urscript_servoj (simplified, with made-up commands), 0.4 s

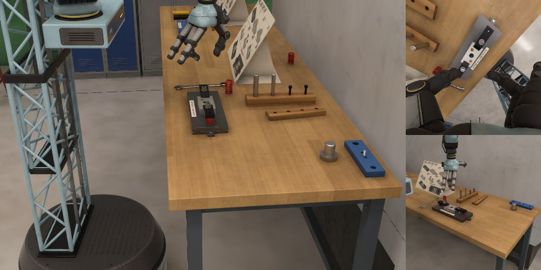R joints 68 50 76 136 112 -54 18, 492 -54 231, -1 0 -100, -79 -61 1, 60, tips 0 -42 167, 30 125 157, 0 41 169, -30 124 157. Torso joints 678. Base. Camera 517 -1674 775, -2 88 -47, 100 2 -1
servoj([1.1814, 0.8794, 1.3181, 2.3770, 1.9615, -0.9410, 0.3207])
rq_move(155)
set_thumb([0.000, -0.042, 0.167])
set_index([0.030, 0.125, 0.157])
set_middle([0.000, 0.041, 0.169])
set_ring([-0.030, 0.124, 0.157])
set_torso([0.678])
set_base([0.000, 0.000, 0.0000])

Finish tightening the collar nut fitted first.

halt
